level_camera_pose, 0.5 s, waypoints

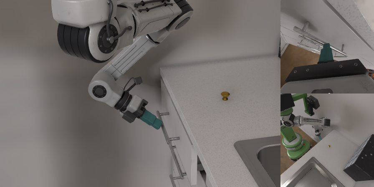R 20 713 1156, 78 61 -9, 44 -65 -63, 0. Camera 761, -2 46 89, 100 5 0
R505678539578561491544435437000

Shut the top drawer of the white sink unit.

R516678541578561491543435437000
